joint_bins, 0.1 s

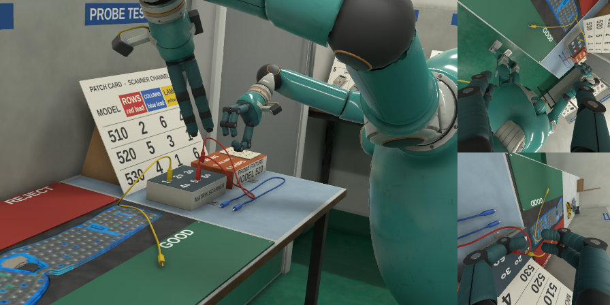R joints 67 40 -31 72 107 -80 -58, 553 -58 159, -11 82 -57, 6 57 82, 21, tips 0 -19 129, 12 18 131, -12 19 130. L joints 82 128 -60 102 -29 91 -40, 307 421 366, 10 -56 -82, 71 -54 45, 126, tips 0 75 145, 12 -74 147, -12 -74 147. Torso joints 459. Base. Camera -291 1177 542, 55 -79 -27, -81 -58 8

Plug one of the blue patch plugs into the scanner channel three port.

130 128 125 134 120 125 110 41 128 128 128 128 128 128 128 128 128 128 128 128 128 128 128 128 255 128 128 128 128 128 128 128 128 128 128 128 128 128
